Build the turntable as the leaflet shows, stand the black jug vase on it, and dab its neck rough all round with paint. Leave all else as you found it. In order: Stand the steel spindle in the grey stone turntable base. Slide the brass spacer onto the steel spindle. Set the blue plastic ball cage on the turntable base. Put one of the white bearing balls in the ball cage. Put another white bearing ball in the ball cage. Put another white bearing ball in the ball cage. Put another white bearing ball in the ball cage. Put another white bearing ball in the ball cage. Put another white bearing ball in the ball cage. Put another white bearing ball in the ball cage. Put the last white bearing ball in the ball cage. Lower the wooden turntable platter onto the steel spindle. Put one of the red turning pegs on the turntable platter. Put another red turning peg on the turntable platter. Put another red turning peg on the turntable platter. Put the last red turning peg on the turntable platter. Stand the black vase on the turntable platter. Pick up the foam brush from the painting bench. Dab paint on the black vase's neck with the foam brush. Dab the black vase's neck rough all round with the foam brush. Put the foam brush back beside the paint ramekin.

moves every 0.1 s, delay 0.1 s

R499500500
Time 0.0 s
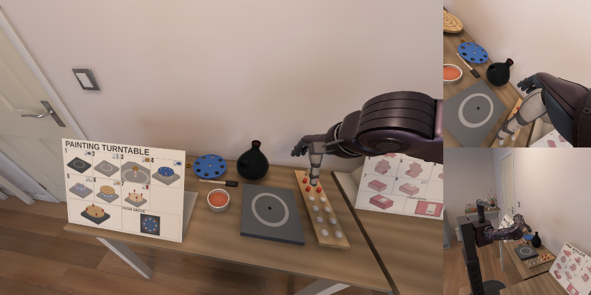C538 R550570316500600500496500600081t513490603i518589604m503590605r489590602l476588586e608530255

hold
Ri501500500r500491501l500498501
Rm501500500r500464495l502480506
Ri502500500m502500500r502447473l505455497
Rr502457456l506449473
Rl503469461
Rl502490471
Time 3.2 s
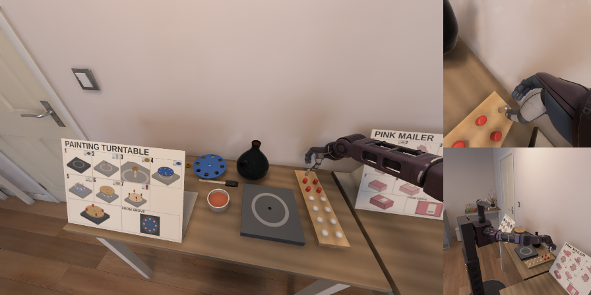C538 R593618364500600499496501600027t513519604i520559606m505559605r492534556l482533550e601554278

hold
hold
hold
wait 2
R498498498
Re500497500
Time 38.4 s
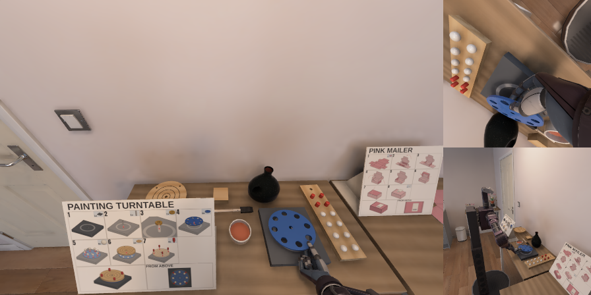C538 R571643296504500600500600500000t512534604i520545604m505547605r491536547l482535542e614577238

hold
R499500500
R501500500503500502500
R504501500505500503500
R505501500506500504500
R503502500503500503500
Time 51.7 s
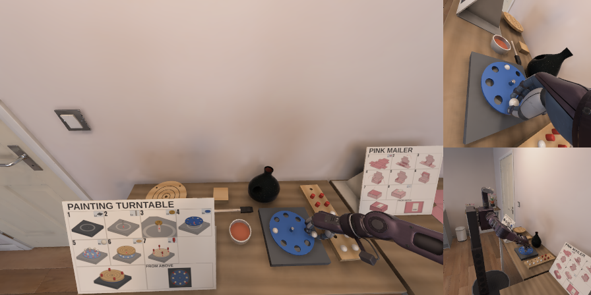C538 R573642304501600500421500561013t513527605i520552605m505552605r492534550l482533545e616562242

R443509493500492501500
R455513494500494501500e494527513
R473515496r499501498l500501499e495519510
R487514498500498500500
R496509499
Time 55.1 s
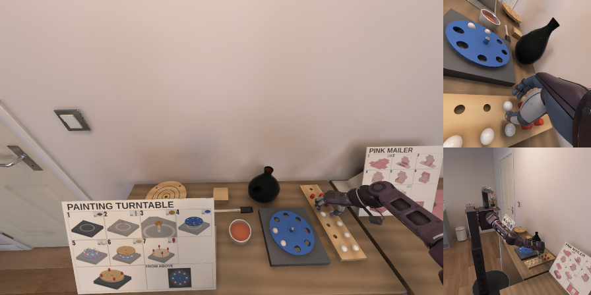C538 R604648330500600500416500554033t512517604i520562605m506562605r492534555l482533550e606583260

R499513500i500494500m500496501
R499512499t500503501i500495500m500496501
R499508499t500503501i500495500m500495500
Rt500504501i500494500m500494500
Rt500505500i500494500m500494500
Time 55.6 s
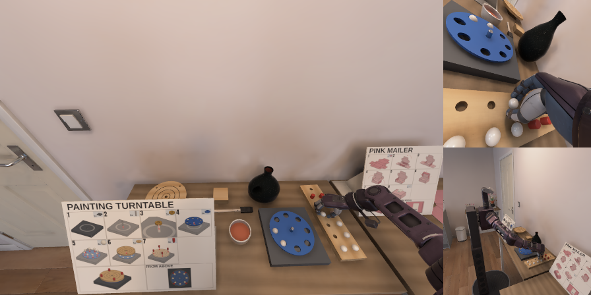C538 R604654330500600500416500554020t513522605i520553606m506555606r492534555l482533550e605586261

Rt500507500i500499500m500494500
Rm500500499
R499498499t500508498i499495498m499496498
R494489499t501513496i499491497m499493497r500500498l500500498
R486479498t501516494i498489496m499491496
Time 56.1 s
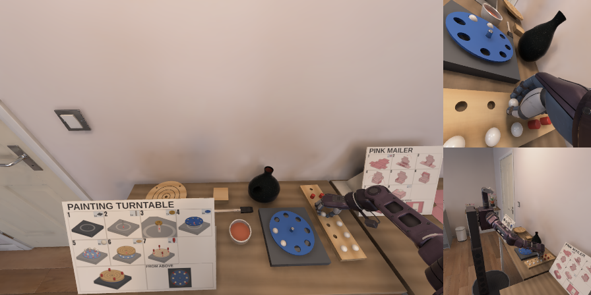C538 R604653330501600500416500554014t512525605i520552606m505553606r492534555l482533550e605585261

R467477496i498490497r500500497l501500498e512482485
R449483493i498491497l501501498e511482486
R437490491m500493497r500500498
R433495491r500500498l500500498
R433498491
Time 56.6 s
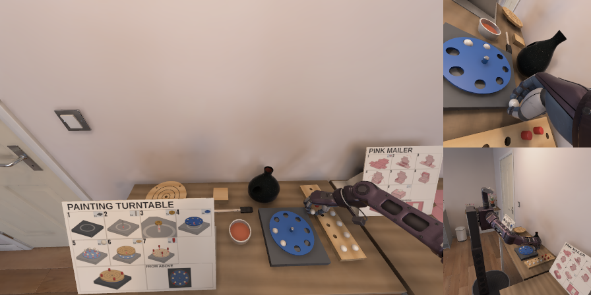C538 R582645327501600500416501554013t512525605i520550605m505551605r492534552l482534546e610579255

R435500491r500500498l500500498
R444502492
R455505494r500500498l500501498
R472510496
R488512498
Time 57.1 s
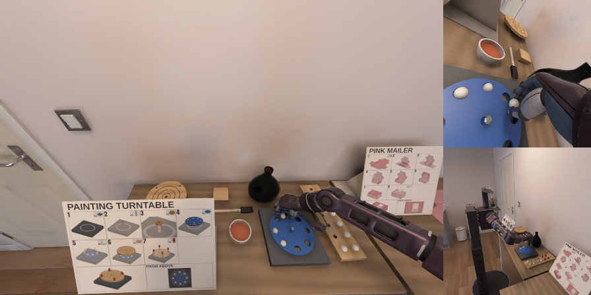C538 R555647323501600500416501553013t512525605i520550605m505551605r492534549l482534544e607583258

R497509499r500501499l500501499
R500503499500500501500
hold
hold
Rr500501499
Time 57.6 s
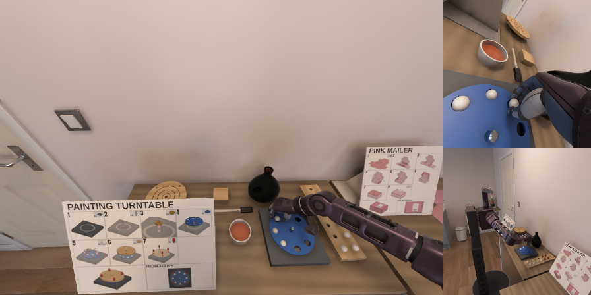C538 R553650322500600500416500554013t512525605i520550605m505551605r492534548l482535543e607585258

Rt501508498i499496499m500497499r500501500
R499500500500499499500t499500500i500499500m500499500r500499500
R499499500500498499500t500498500i500502500m500502500r500499500
Rt500496500i500504500m500504500
R502494500500500500500t501491499i500512499m500511499r500500502l500500501
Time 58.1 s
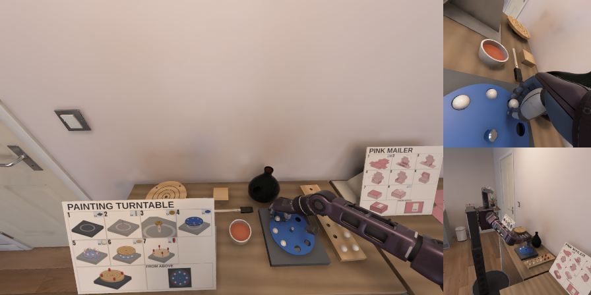C538 R553649322501600500415500552018t512522605i520552606m505554605r492534547l482535543e607585259

R508487499500502500500m500510500r500500503l500498504
R522485496t501496500i500507500m500506500r500500506l500499503
R539489492l501499505
R552493488t500501500l501499503
R557495484r500500502l500499503
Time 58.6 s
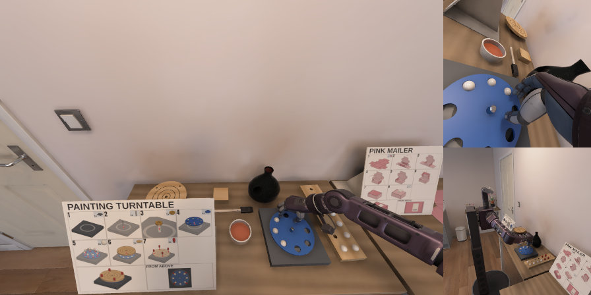C538 R568644320500600500416500554034t513516605i520562605m505563605r492534554l482533548e611577252

R557496480
R555497475r500500502
R553497470
R549497467l501500501
R541501467
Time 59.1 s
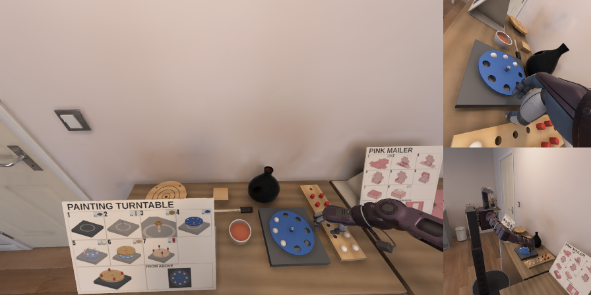C538 R596643307500600500416500554033t513516604i520562605m505563605r492534556l482533550e615562242

R531508472
R520512481
R509513491
R502510496
R499505499
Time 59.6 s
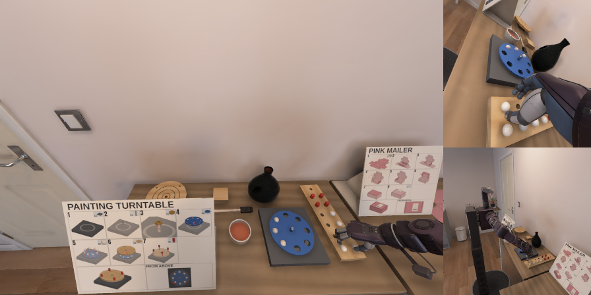C538 R606648298500600500416500554033t513516604i520562605m505563605r492534556l482533550e616560240

hold
hold
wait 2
R498505500t500505500i500495500m500495500
R498511499
R499514499i500494500m500495500
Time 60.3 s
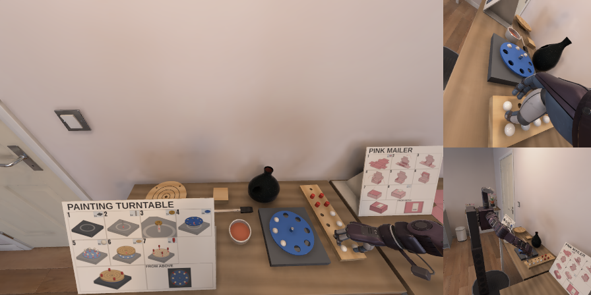C538 R606650298500600500416500554029t513519604i520560606m505560605r492534556l482533550e616562241

R499513500t500504500i500494500m500495500
R499508500t500504500i500494500m500495500
R499503500t500504500i500494500m500495500
Rt500504500i500494500m500495500
R499500500t500504500i499499500m500501500
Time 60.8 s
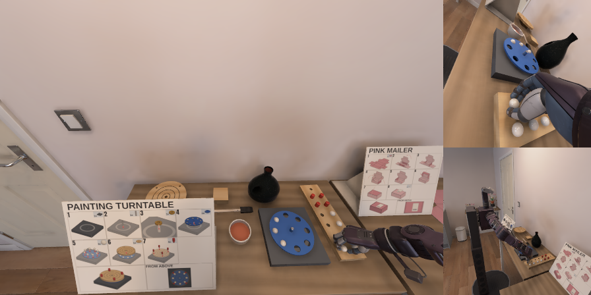C538 R606654298500600500416500554016t513524604i521552606m505553605r492534556l482533550e615565241

Rt500505499i499497499m500498499r500500499
R498499500t501510497i499495498m500495498r500500497l500500498
R492491500t501514495i499491497m500492497
R481482500t501509497i499494498m500495498
R461480500r500500498l501500498
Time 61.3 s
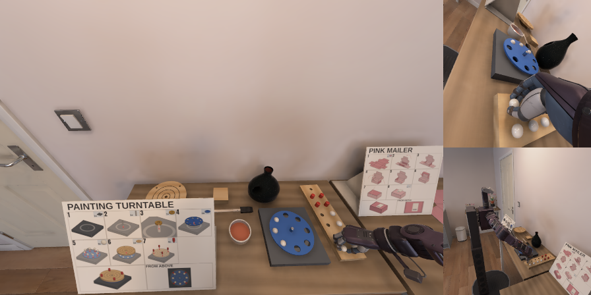C538 R604652298500600500416500554013t513526604i521550606m505553605r492534553l482533548e615562240

R443483499r500500498
R433488499r500500498l500500498
R432492499t501511497m500495498r499500498l500500498
R439498499t501509497r499500498
R450504499r500500498l500500498
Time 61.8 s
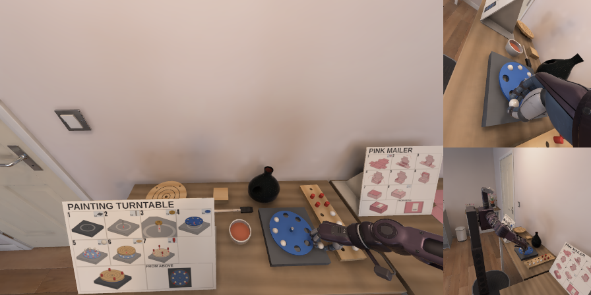C538 R575645297501600500415501553013t513525604i520550605m505552605r492534551l482533546e616560240

R469509500r500501498
R485512500m500496498r500501498l500501499
R495509500
hold
R499500500
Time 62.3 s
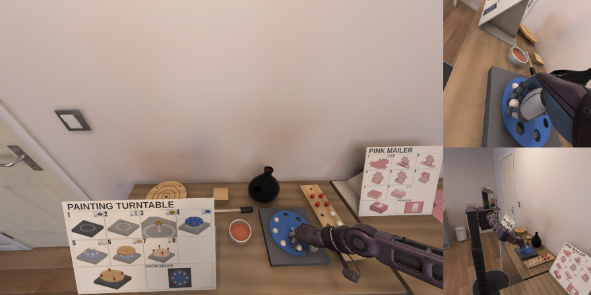C538 R564649297500600500416500554013t513525604i520550605m505552605r492535548l482534544e615567242

Rr500501499l500501499
hold
Rt501505499i499498499m500498499
R499500500500499500500t500500501i500499500m500499500r500499501l500499501
R499499500500498500500t500498500i500502500m500502500
Rt500496500i500504500m500504500
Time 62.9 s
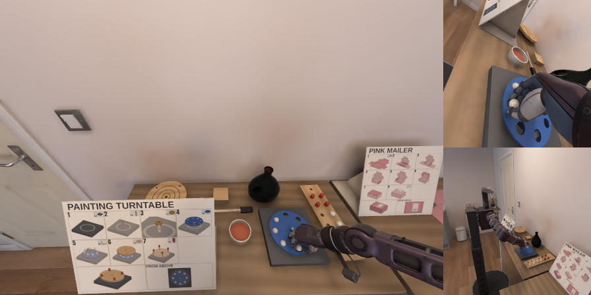C538 R564649297500600500415500552016t513523605i520551606m505553605r492535548l482534544e615567242

R503494502500500500500t500492500i500512500m500509500r500500502l500500501
R510488505500502500500t500493500l500500503
R525486511t500496500i500507500r500501504
R543491519r500500503l500500501
R556495526r500500503l501499503
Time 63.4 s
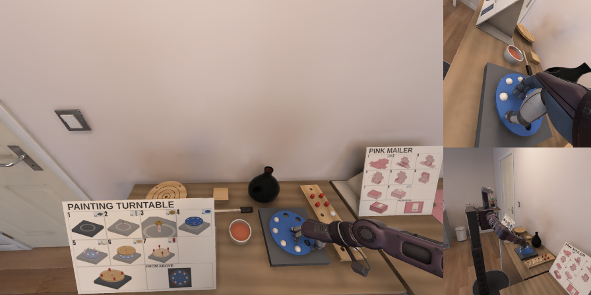C538 R575645302500600500416500554033t513517604i520563606m505562605r492535552l481534547e616563241

R560496527
R561496527r500500502
R561496527l500500501e495522516
R556499525l500500501
R548504522r500499501
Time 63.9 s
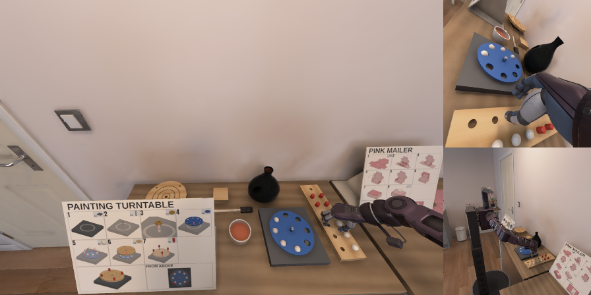C538 R606643316499600500416499553033t513516604i520563606m505562605r492535555l482533549e613572247

R532510514
R516513507
R505511502
R500506500
hold
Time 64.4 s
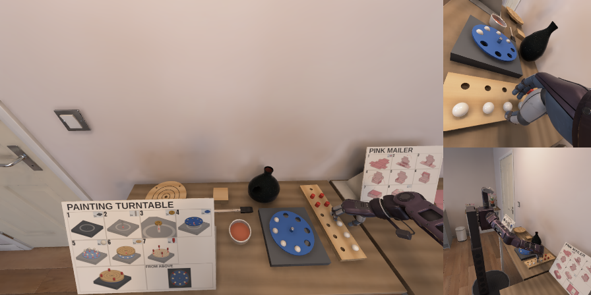C538 R615648320500600500416500554033t513516604i520563606m505562605r492534555l482533550e610580254

R499500500
hold
R499500500t500505500i500494500m500495500
R499505500
R499510500t500505500i500494500m500495500
R499513500t500504500i500494500m500495500
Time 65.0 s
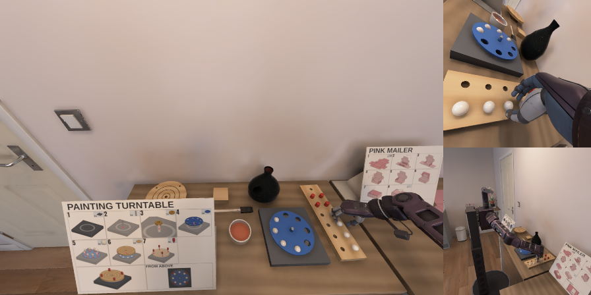C538 R615650320500600500416500554024t513521604i520557606m505557605r492534555l482533550e609581255

R499512500t500504500i500494500m500495500
R499508500t500504500i500494500m500495500
Rt500504500i500495500m500495500
R499500499t500501500i499498499m500499500
Rt500506498i499496498m500498499r500500499
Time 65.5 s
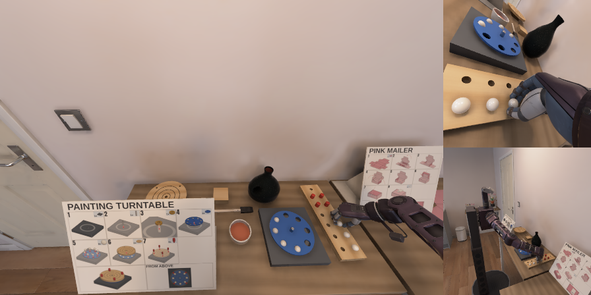C538 R615654320500600500416500554015t513524605i520552606m505552606r492534555l482533550e608584257

Rt501512496i498493497m499496497r500500498l500500498
R498498499t501515495i498491497m499493497r500500497l501500498
R493490501
R483482503r500500498l501501498
R465482505r500500498
R447486506r500500498l500500498
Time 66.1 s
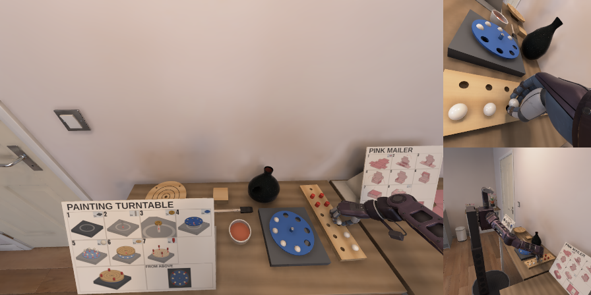C538 R611650321500600500416500554013t512526604i520551605m505552605r492534552l483533547e610579253

R437490508
R434492509r500500498l500500498
R434494510
R437496509e495505512
R444501508r500501498l500501499
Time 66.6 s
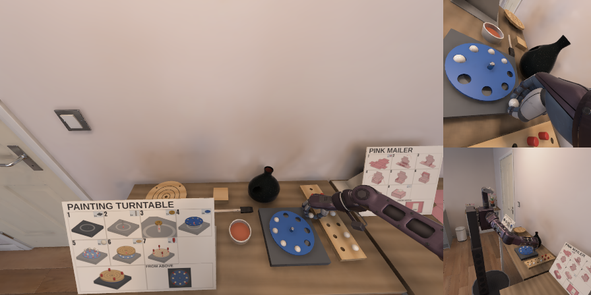C538 R579645325501600500416501554013t512526604i520551605m505552605r492534549l482533545e610579254

R456504506
R472509503
R487511501
R496508500r499501499l500501499
hold
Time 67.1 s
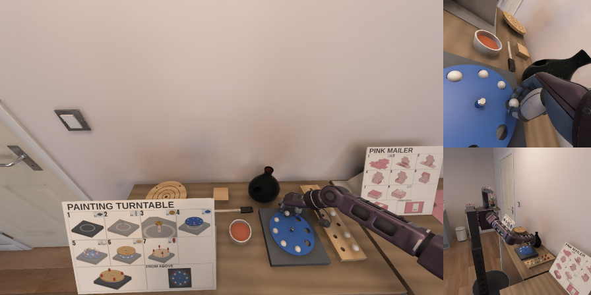C538 R564649327500600500416500554013t512526604i520551605m505552605r492534548l482534544e607584259

R500500499
hold
hold
R499500500500499500500t501507498i499496499m500497499
R499499500500498500500t500501500i500499500m500499500
Rt500498500i500502500m500502500
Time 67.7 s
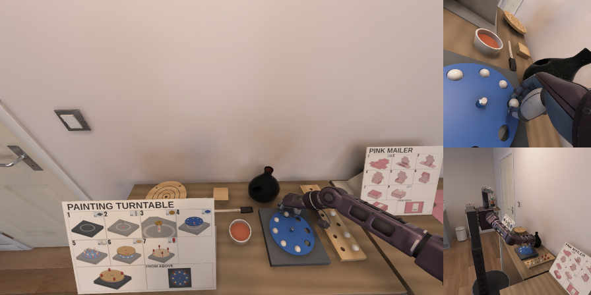C538 R564650327500600500415500553014t512525604i520551606m505552605r491535547l482535543e607584259

R500497499t500496500i500504500m500504500
R507491497500502500500t500492500i500511500m500510500r500500501l500500501
R517484493500505500500t500492500r500499505l500500503
R536485487500507500500t500496500i500506500r500500504l500499503
R552491481500508500500m501502500r500499503l501498504
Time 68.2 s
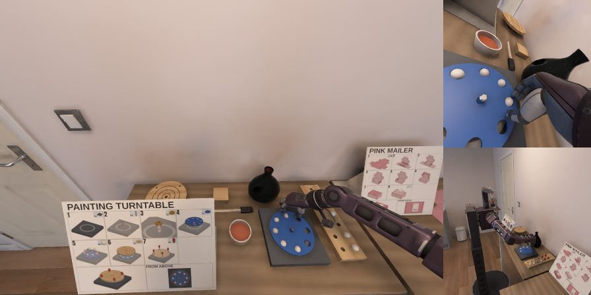C538 R569645325500600500417500556032t512517604i520562606m505561605r491534550l482535545e610578254

R561495478500509500500r500500502l500499503
R564495477500510500500
R564496477500510500500r500500502
R562498478500509499500l500500501
R552503481500508499500r500500502
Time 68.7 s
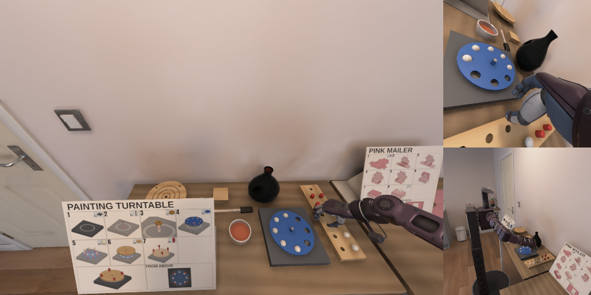C538 R600643315500600500427500569033t512517604i520562606m506562605r491534553l481534548e615565243

R542508485499506500500
R525512491499504500500l501500501
R510513496r500500501
R501509499
Rl500499500
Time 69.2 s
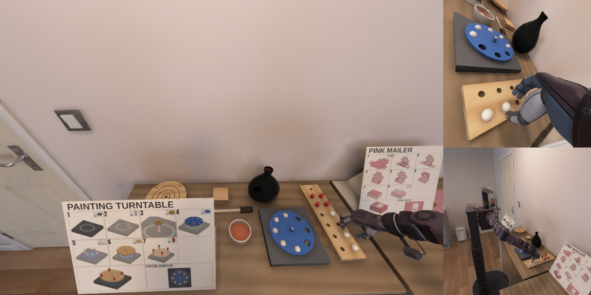C538 R616648309500600500433500574033t512517604i520562606m506562605r491534555l482534550e615567243

hold
hold
R499505499t500505500i500494500m500495500
R498511499
R498514500i500493500m500495500
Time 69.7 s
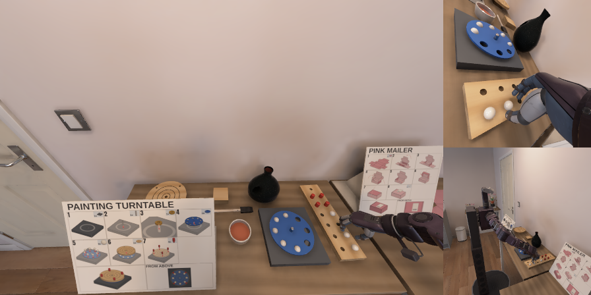C538 R616650309500600499433500574026t512520604i520558606m506559605r492534555l482533550e615569243

R498513500t500504500i500493499m500495500
R499507500i500493499m500495500
R499502500t500504500i500494500m500495500
Rt500504500i500501500m500499500
Rt500504500i500501500m500501500
